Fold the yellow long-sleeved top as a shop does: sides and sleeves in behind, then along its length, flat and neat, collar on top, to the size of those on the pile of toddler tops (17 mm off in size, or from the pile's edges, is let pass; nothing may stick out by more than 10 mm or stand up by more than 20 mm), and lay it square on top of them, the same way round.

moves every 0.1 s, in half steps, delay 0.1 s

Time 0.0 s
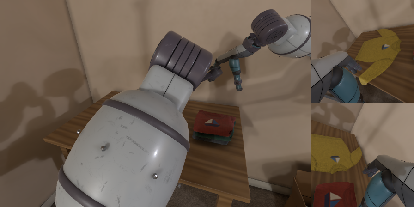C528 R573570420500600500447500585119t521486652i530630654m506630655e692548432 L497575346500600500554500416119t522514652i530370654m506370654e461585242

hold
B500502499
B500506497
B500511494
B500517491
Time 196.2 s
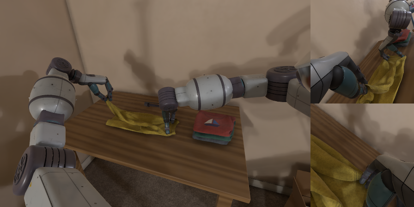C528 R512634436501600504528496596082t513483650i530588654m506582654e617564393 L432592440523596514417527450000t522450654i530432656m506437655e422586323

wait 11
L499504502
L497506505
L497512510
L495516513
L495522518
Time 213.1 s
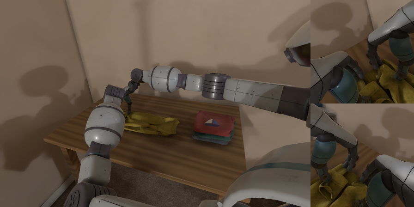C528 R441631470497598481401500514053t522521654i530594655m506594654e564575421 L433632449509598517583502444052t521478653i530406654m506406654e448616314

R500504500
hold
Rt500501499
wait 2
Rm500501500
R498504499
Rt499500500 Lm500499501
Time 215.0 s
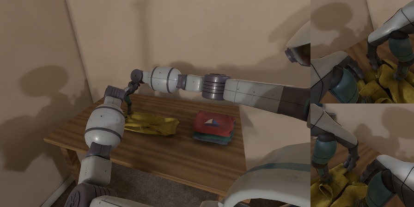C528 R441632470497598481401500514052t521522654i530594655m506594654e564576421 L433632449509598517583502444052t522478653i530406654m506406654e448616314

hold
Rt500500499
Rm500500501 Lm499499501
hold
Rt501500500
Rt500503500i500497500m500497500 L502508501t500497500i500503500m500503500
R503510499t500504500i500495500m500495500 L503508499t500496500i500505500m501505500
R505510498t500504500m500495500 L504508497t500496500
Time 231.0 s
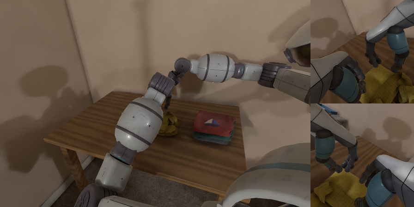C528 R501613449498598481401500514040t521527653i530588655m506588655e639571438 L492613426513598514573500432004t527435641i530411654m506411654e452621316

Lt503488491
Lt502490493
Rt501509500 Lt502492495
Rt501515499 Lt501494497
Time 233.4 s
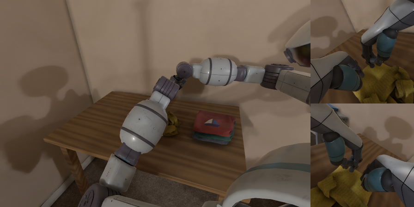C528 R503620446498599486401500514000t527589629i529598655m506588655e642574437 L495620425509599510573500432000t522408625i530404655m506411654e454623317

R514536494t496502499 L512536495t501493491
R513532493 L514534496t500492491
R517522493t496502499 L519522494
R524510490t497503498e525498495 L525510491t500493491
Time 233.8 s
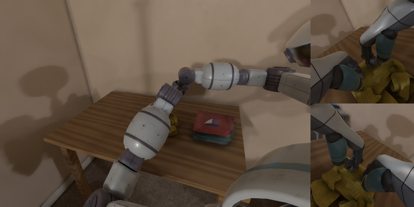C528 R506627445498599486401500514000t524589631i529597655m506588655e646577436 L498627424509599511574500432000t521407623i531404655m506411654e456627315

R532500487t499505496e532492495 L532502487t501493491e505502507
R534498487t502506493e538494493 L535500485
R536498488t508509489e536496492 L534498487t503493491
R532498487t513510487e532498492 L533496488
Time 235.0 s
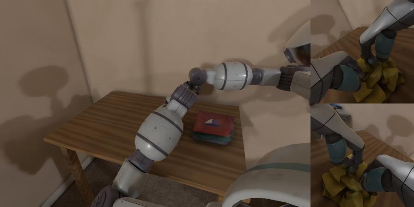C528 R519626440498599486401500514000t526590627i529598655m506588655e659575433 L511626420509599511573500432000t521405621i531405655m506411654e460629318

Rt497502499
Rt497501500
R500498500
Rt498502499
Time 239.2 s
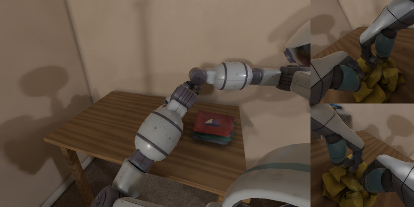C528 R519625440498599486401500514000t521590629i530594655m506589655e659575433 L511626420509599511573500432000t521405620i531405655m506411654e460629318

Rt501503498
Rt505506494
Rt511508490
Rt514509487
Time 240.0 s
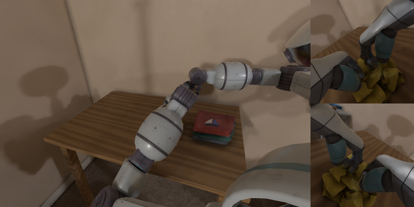C528 R519625440498599486401500514000t536592624i531599655m506589655e659575433 L511626420509599511573500432000t521405620i531405655m506411654e460629318

Rt488507495
Rt489506496
Rt494504498
Rt496502499
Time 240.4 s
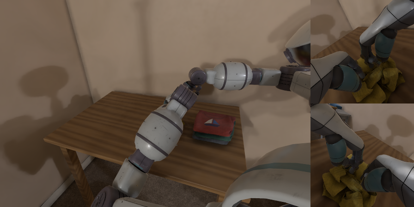C528 R519625440498599486401500514000t527591627i529599655m506589655e659575433 L511626420509599511573500432000t521405620i531405655m506411654e460629318

Rt496502500
Rt496502500
Rt496502499
Rt496502499
Rt497502499
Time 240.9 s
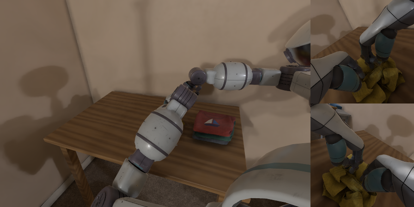C528 R519625440498599486401500514000t522589629i530595655m506589655e659575433 L511626420509599511573500432000t521405620i531405655m506411654e460629318

R497496501t499464521i500496499m500496499 L500496500t500537527i499504500m500502501
R494490503t501449525i500494500m500493500 L496490503498498499500t500556533i499507500m500506501
R493486505t501454520i500493500m500490500 L493484505i499509500m500509500
R493484505i500491500m500495500 L493482505500496500500i500510500m500506500
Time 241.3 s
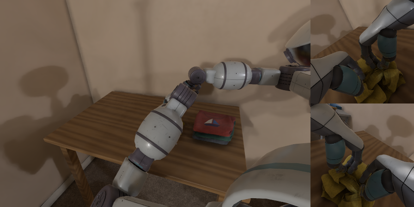C528 R518624441498599486401500514018t522547652i530588655m506582655e658574434 L510624420510599510574499433018t521452651i530412655m506416655e460628319

R493486505m500495500 L494484503i500511500m500506500
R494490503i500494500 L495488504i500506500m500504500
R494494503i500495500 L495494504500498500500t498501500i500504500
R494498503t500507499i500497499m500498499 L494498503t500501500
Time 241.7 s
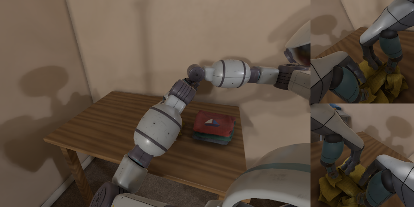C528 R516621442498599486401500514019t522539653i530579655m506578655e656574434 L509621421509599510575500434019t521461654i530422655m506422655e460626321

R495500502t500499500i500498500m500499499 L494500503
R495500502 L495500502
R495500502t500496500 L495500502
R495500502
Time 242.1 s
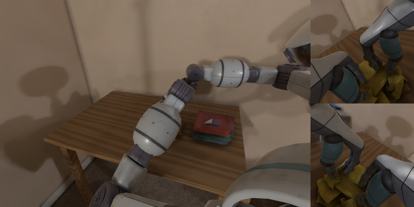C528 R515621442498599486401500514018t522539653i530578655m506577654e655574435 L507621421509599510576500434019t521461654i530423655m506422655e460626321

L496500503
R496500503 L496500503
R496500503 L495500502
hold
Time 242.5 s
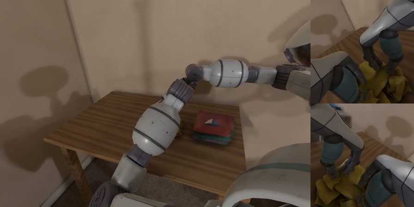C528 R514621442498599486401500514018t522539653i530578655m506577654e654574435 L506621422509599510576500434019t521461654i530423655m506422655e460626320

L497500501
R500500500
hold
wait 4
L496498500500504500500
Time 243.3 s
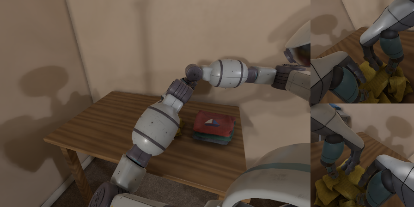C528 R514621442498599486401500514018t522539653i530578655m506577654e654574435 L506621422509599510576500435019t521461654i530423655m506422655e459626320

L490496502500508500500
L483494507504512497500
L476494510505518496500
L469494511506524494500
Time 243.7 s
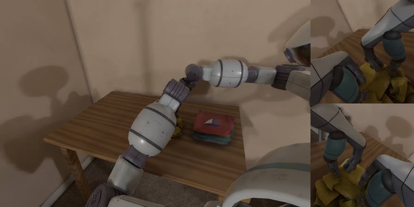C528 R514621442498599486401500514018t522539653i530578655m506577654e654574435 L503620423512599511569500428019t521461654i530423655m506422655e456625317

R499500497 L467492512506528494500e468492462
L466494513506530492500e467490460
R499500497500502500500 L467496514507532490500
L469498515506532489500
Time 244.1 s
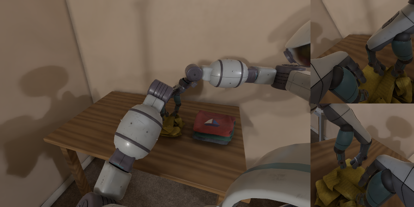C528 R514621442498599486401500514018t522539653i530578655m506577654e654574435 L496619426519598511551500414019t521461654i530423655m506422655e450624309

R497500496 L473502517506532489500
R496500495500502500500 L476504524505534487500
R495500493503504499500 L478506529505534487500
R494500490504506500500 L482506534505532487500
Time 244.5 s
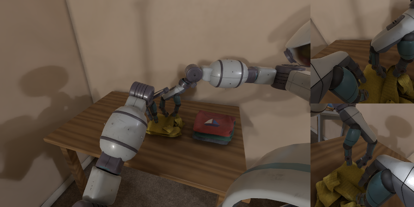C528 R513621441498599487401500516018t522539653i530578655m506577654e653574435 L492619431530595508529499404019t521461654i530423655m506422655e448623306

R493500487504506500500 L487508534504532488500
R493500487505506498500e496490503 L495508531502530492500
R490502485505506498500 L499512527501526494500
R487502482505508498500 L503526520502520496500
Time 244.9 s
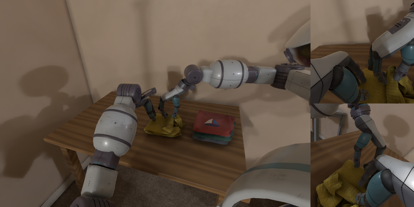C528 R512621438498600491402500521018t522539653i530578655m506577654e652572435 L490621437537593502506499400019t521461654i530423655m506422655e449621309

R486504479505508498500 L504538514501514498500
R489502483504508500500 L504536509500510500500
R493502487503506499500 L502526505
R497502494 L502514501
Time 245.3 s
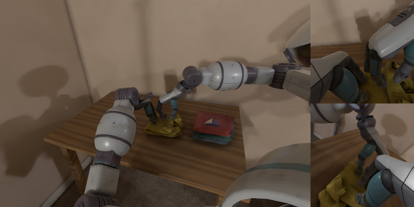C528 R509622435498600494404500526018t522539653i530578655m506577654e650573436 L491628439537593499498499400018t521461654i530423655m506423655e451623310

L502506501500500500500
L500502500
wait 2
R500504500502500501500 Lt500500499
R500510500 Li499500500
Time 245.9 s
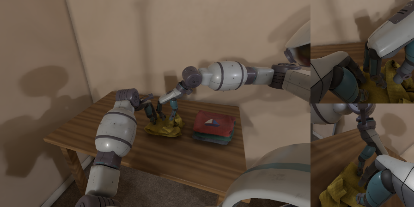C528 R509622435498600495404500526018t522539653i530578655m506577654e650573436 L491629439537593499498499400018t521461654i530423655m506423655e451624310

R500516500502500501500
R499518502503500504500
R500520500503502504500
R500518500504502502500
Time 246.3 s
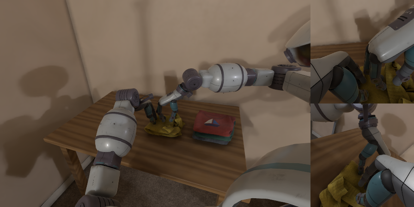C528 R509626435497600496404498527018t522539653i530578655m506577654e651575435 L491629439537593499498499400018t522461653i529423655m506423655e451624310

R498516499
R497512501502500501500 Lt499500501i501499500
Re502494501
R502502501
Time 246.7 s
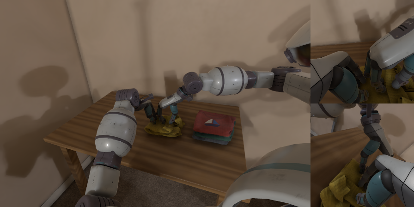C528 R509629435496600498404497527018t522539653i530577655m506577654e651576435 L491629439537593499498499400018t521461653i530423655m506423655e451624310

hold
hold
R501502498i500498500m500499501
R503502499t500504501i500495500m500496501
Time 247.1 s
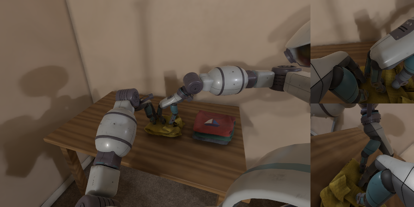C528 R509629435496600498404497527018t522539653i530577655m506577654e651575435 L491629439537593499498499400018t521461654i530423655m506423655e451624310

R505500498i500494500m500495500
R505500498t500504500i500494499m500494499 Lm499499500
R505502498t500506500i500494500m500494500
R505502498t500506500i500495500m500495500
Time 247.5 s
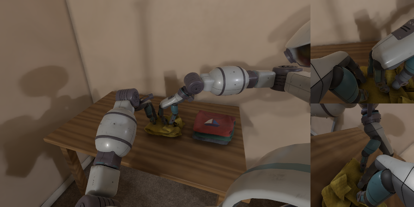C528 R510629434496600498404497527007t522543653i530570655m506570654e652575435 L491629439537593499498499400018t521461654i530423655m505423654e451624310

R505500498i500495500m500495500
R505500498t500506500i500494500m500494500 Lt500500499
Rt499506500i500494500m500495500 Lm501500500
Rt499506500i500494499m500495500
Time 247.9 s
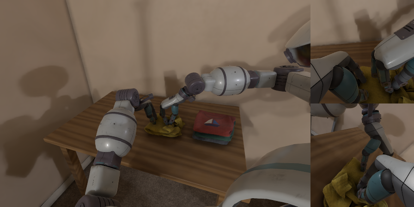C528 R511629434496600498404497527000t522549654i530565656m506564655e653575435 L491629439537593499498499400018t521461653i530423655m505422654e451624310

Rt500505498m500498499 Li499500499
Rt501510496i499491497m500497498
Rt502516494i499488495m501495497
Rt502518494i499487495m501495498
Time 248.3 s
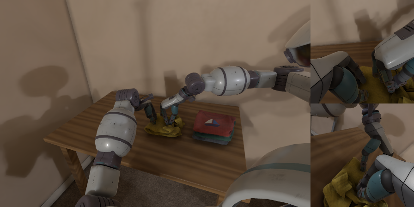C528 R511629434496600498404497527000t521551654i530563655m506561654e653575435 L491629439537593499498499400018t521461653i529423654m506423654e451624310

Lt500501501i500500501
hold
Li501500501
R500496500
R503490499499500497500
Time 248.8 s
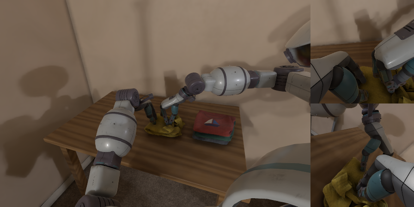C528 R511628434496600498404497527000t521552653i530563655m506560654e653575435 L491629439537593499498499400019t521462653i530423655m506423654e451624310

R504484497 Li500499500
R506482497497500496500
R509482496
R512482495
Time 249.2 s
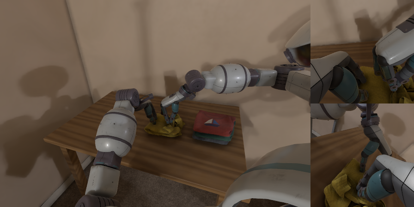C528 R512625433498600497404499527000t521552654i530563655m506560654e653573435 L491629439537593499498499400019t521462653i530423655m506423654e451624310

R515486492501500498500 Lt500499500
R517488493 Lm499500501
R514492494
R510494494
